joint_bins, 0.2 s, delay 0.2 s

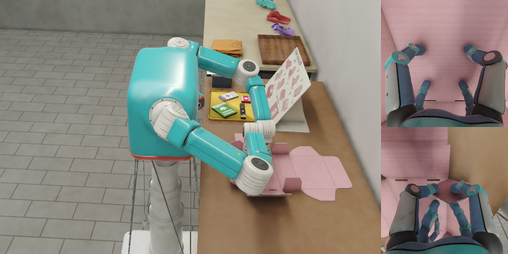R joints 65 48 -76 124 -109 85 132, 335 -156 76, 1 0 -100, -73 68 -1, 31, tips 0 -22 123, 23 0 123, 0 22 123, -22 0 123. L joints 82 8 -94 75 -95 68 131, 398 -47 15, -1 -1 -100, 68 73 -1, 84, tips 0 49 123, 49 0 123, 0 -49 123, -49 0 123. Torso joints 468. Base. Camera 91 -1432 1174, 1 83 -56, 100 1 2

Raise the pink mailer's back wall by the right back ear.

130 125 129 110 125 124 115 64 128 128 128 128 128 128 128 128 128 128 128 128 128 128 128 128 128 128 128 170 128 128 128 128 128 128 128 128 128 128 128 128 128 128 128 128
